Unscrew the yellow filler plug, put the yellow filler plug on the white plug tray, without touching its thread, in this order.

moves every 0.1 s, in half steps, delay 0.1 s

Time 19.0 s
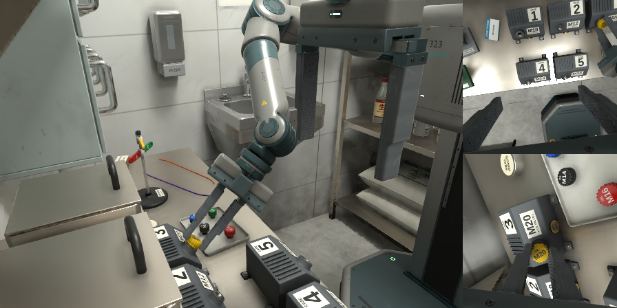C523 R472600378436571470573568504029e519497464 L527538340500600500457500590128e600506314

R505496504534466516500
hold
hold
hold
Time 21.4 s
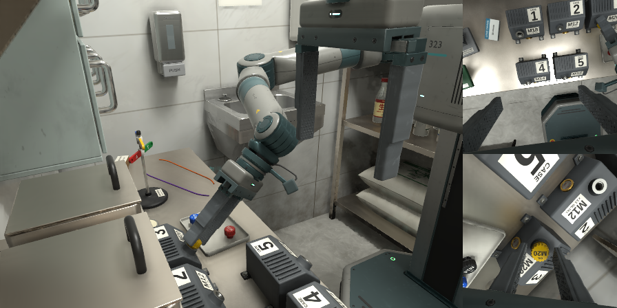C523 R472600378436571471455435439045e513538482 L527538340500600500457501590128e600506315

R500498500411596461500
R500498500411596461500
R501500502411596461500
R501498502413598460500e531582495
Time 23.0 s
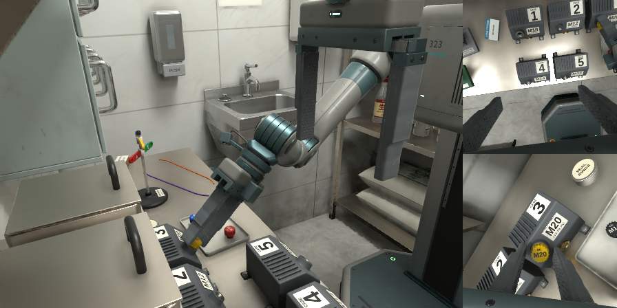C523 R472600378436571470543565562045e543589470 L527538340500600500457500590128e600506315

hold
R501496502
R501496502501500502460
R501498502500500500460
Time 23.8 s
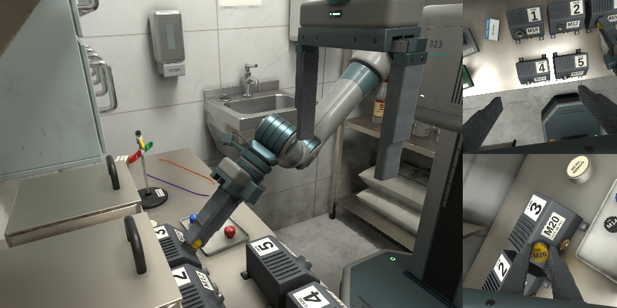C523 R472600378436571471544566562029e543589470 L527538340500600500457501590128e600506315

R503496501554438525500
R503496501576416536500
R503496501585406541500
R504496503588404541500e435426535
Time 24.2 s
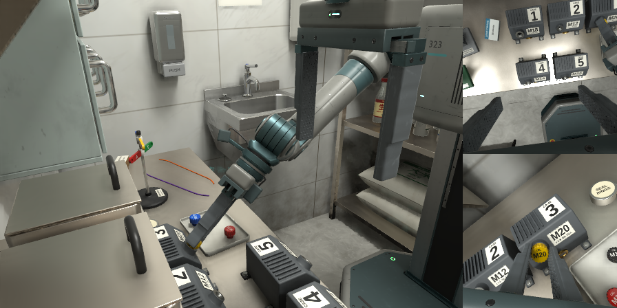C523 R472600378435570470499538592029e533581476 L527538340500600500457501590128e600506315

R504496503590404541500
R504498503590404541500
R504498503590404541500
R504498503588406541500
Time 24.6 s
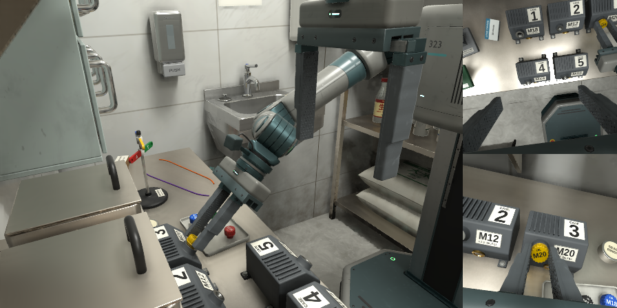C523 R472600378436570470442481579029e523567481 L527538340500600500457501590128e600506314

R505496504588406541500e458414507
R505496504590406541500
R505496504590404541500
R505496504590404541500
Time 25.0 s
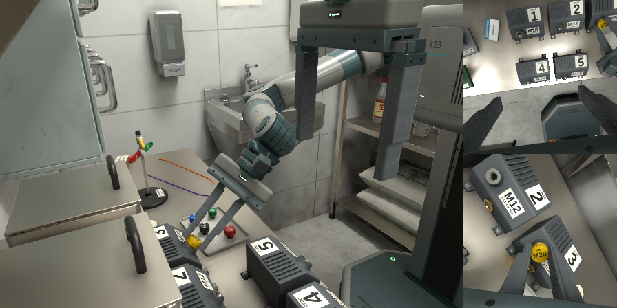C523 R472600378436571470424437514029e516552483 L527538340500600500457501590128e600506315

R505496504588404541500
R505496504588404541500
R505496504588404541500e486414482
R505496504588404541500
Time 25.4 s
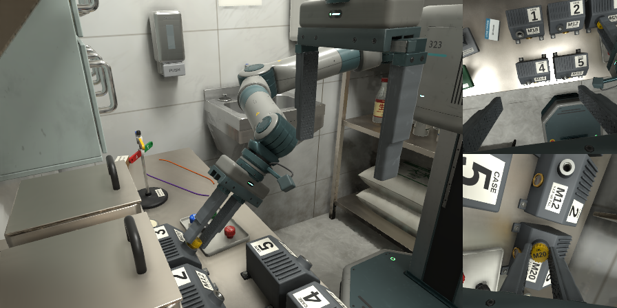C523 R472600378436571470455434440029e513538482 L527538340500600500457501590128e600506315

R505496504588404541500
R505494504588404541500
R505494504588404541500
R505494504588404541500e508418464 Le493502504
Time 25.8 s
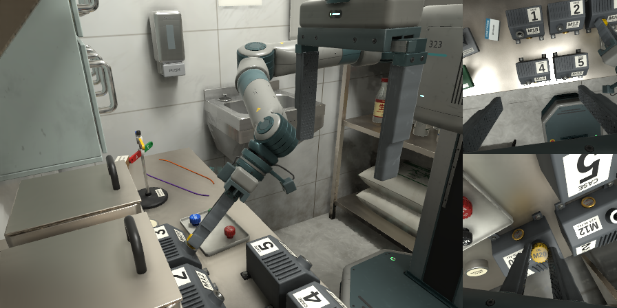C523 R472600378436571470516474405029e512524479 L527538340500600500457501590128e600506315

R505494504588404541500
R505494504589404543500
R505494504588404541500
R505494504588404541500
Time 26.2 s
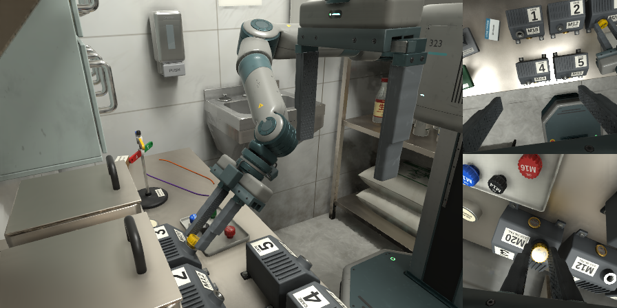C523 R472600378436571470567532432029e514509473 L527538340500600500457501590128e600506314

R505494504588404541500
R505494504588404541500
R505496504585408541500e541434437
R505496504562434531500
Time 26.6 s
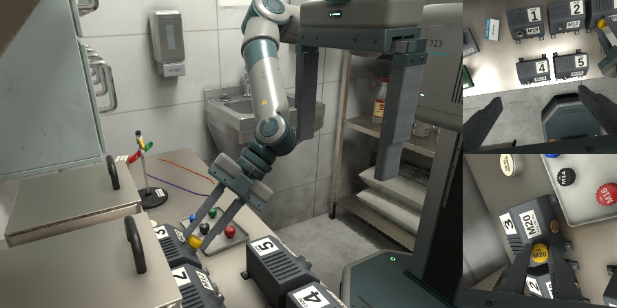C523 R472599378436571470573568503029e519497464 L527538340500600500457501590128e600506315

R505496504534464516500
hold
hold
hold
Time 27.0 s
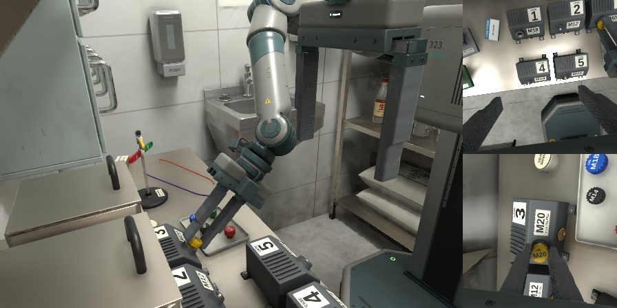C523 R472599378436571470566571525029e522493461 L527538340500600500457500590128e600506315

R505496504500502500515
hold
hold
hold
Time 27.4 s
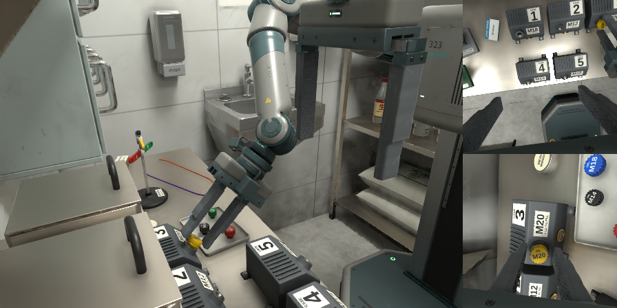C523 R472599379436571471566571525044e522493461 L527538340500600500457501590128e600506315

R504498498497504499500
R502498499473530487500
R502498499444560476500
R501498502422584465500
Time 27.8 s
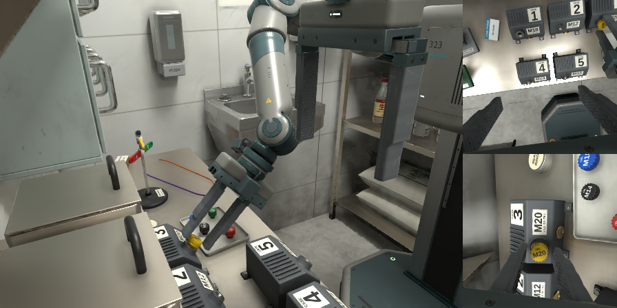C523 R473599378436571471573568504044e520496463 L528538340500600500457500590128e600506315

R502500504413594460500
R499498503411596461500
R501498502411596461500
R501498502411596461500
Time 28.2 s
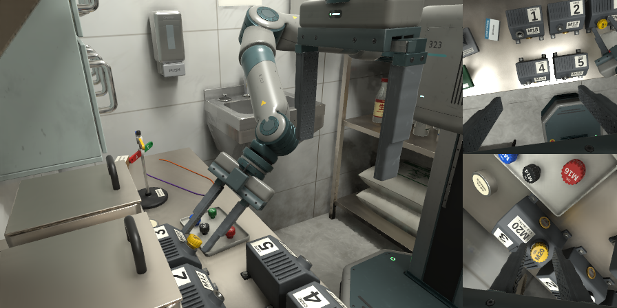C523 R473599378436571471567533433044e514509472 L527538340500600500457500590128e600506315

R501498502411596461500
R499498503411596461500e490582532
R498498501411596461500
R498498501410596459500
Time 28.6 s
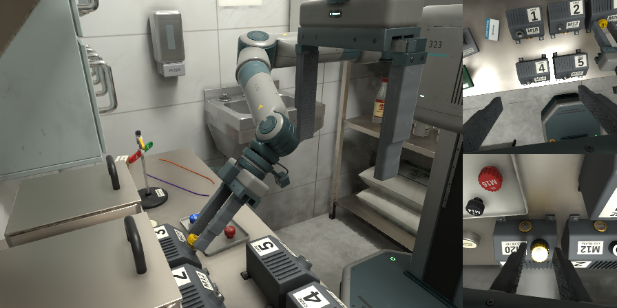C523 R472599378436571470517475405044e512523479 L527538340500600500457501590128e600506315

R501500502412596459500
R501498502412596459500
R501498502413598460500e511584512
R501498502411598461500
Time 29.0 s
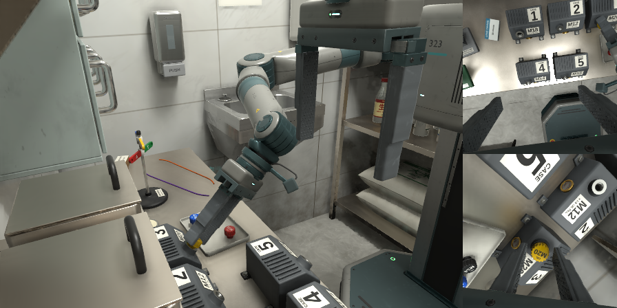C523 R472599378436571470455435439044e513538482 L527538340500600500457501590128e600506315

R500498500411598461500
R501498502411596461500e522582502
R501498502413596460500
R501498502413596460500
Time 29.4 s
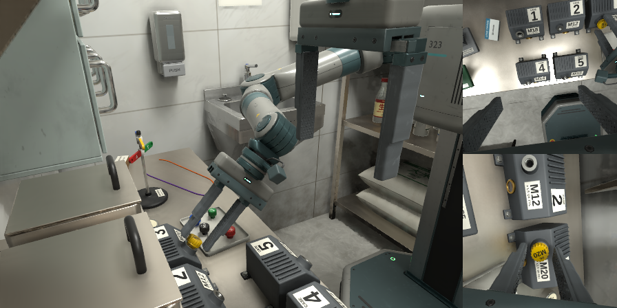C523 R472599378436571470424437514044e516552483 L527538340500600500457500590128e600506315

R500498500413596460500
R500500500411598461500
R501500502411598461500e544580481
R501498502411598461500
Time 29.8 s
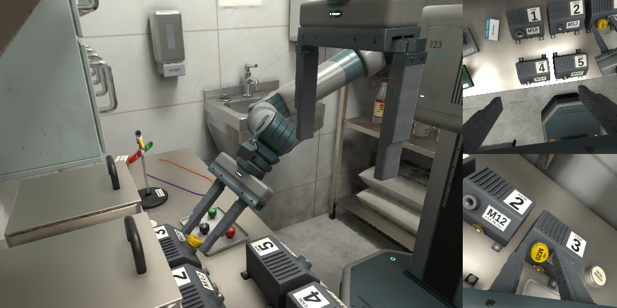C523 R472600378436571470442481579044e523567481 L527538340500600500457501590128e600506315

R499496503411596461500
R501498502413596460500
R499500503413596460500e562570463
R501498502413598460500
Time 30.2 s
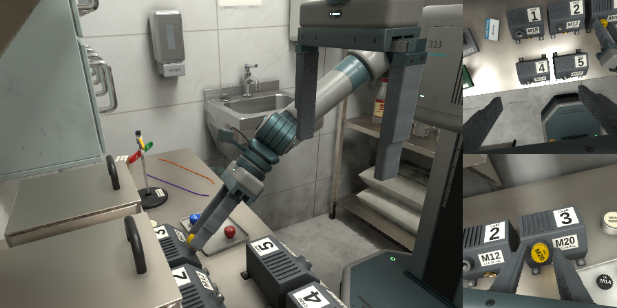C523 R472599378436571470499538593044e533580476 L527538340500600500457501590128e600506315

R501498502414594462500
R502498504438568474500
R500500504468536487500
hold
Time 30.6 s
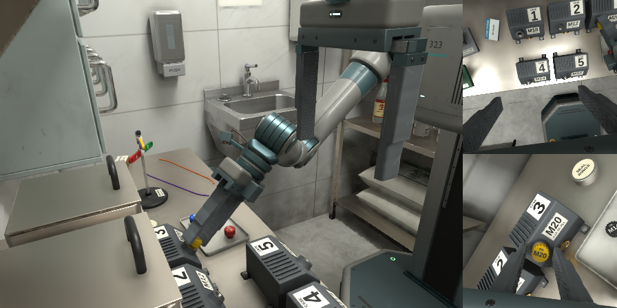C523 R472600378436571470543565562044e543589470 L527538340500600500457500590128e600506315

hold
hold
R503496501500500500460
R503496501500500500460
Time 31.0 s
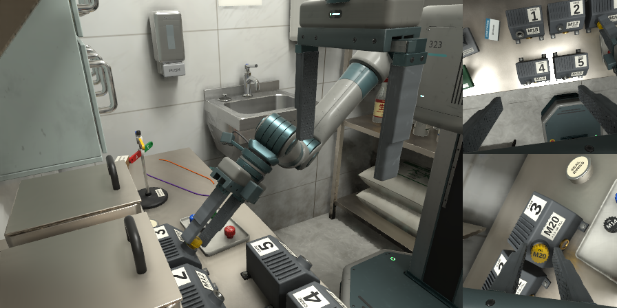C523 R472600378436571471544566561036e543589470 L527538340500600500457501590128e600506315

R501496502500500500464
hold
R501496502503496501500e491492505
R503496501525470514500e472478520
R503496501555438527500
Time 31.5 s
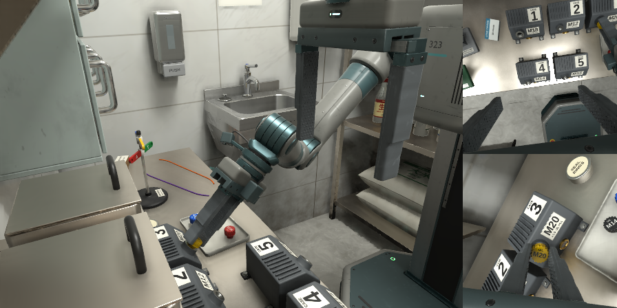C523 R472600378436571471543565563029e541588471 L527538340500600500457500590128e600506315

R503496501576414536500
R503496501584406539500
R504496503587404540500e436428537
R504496503588404541500
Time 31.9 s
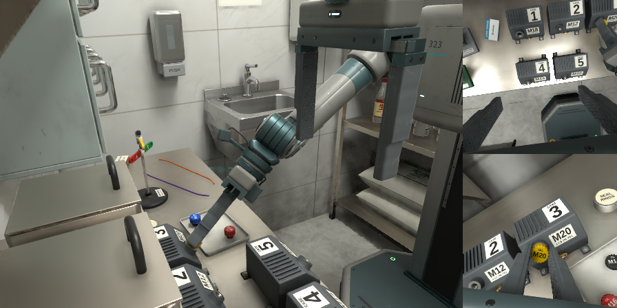C523 R472600378436570470491532594029e530577478 L527538340500600500457501590128e600506315

R504496503588404541500
R504496503588404541500
R504496503590404541500e453414514
R505496504590404541500
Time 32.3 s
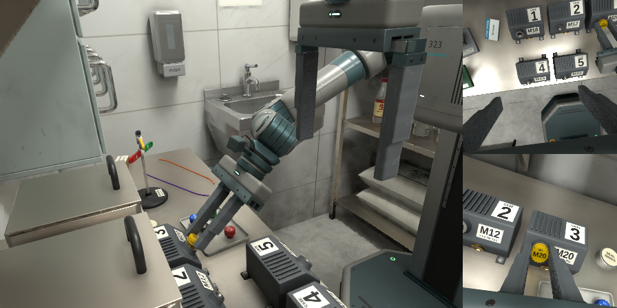C523 R472599378436570470437474574029e521564482 L527538340500600500457501590128e600506315

R505496504588406541500
R505496504588406541500
R505496504588406541500
R505496504588404541500e478414489
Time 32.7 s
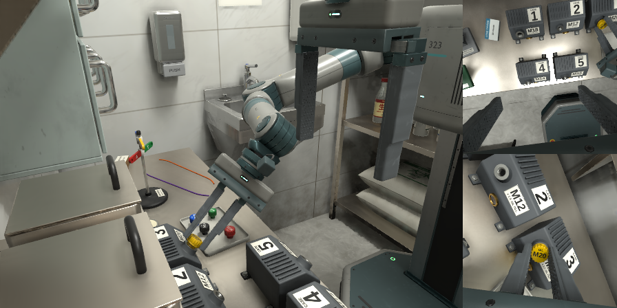C523 R472599378436570470425434505029e515549483 L527538340500600500457501590128e600506315

R505496504589404543500
R505494504589404543500
R505494504588404541500
R505494504588404541500
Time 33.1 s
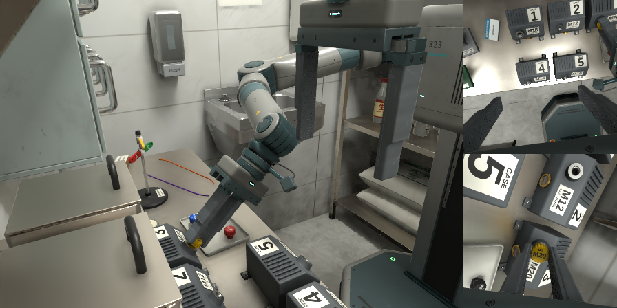C523 R472600378436571470462437432029e512534482 L527538340500600500457501590128e600506315

R505494504588404541500e499416469
R505494504589404543500
R505494504588404541500
R505494504588404541500
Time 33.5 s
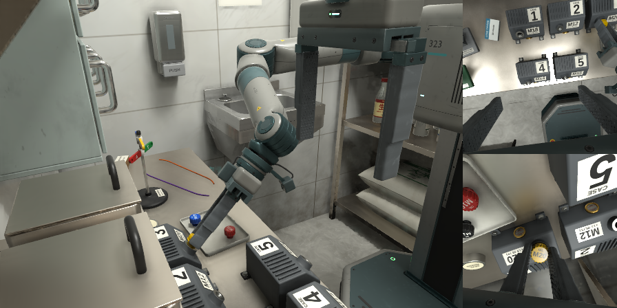C523 R472599378436571470524481405029e512519477 L527538340500600500457501590128e600506315

R505494504588404541500
R505494504588404541500
R505494504588404541500e526422447
R505494504588404541500
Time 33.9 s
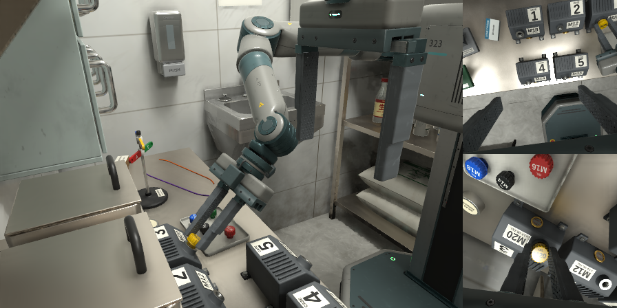C523 R472599378436571470570538440029e515506471 L527538340500600500457501590128e600506314

R505494504588404541500
R505494504585408541500
R505494504562434531500
R505494504534464516500
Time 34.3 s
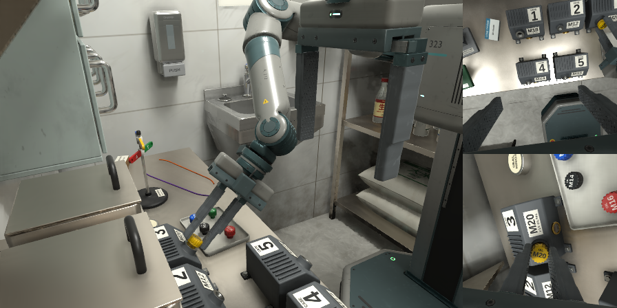C523 R472599378436571470571569512029e521494462 L527538340500600500457500590128e600506315

hold
hold
hold
R506494503500502500516
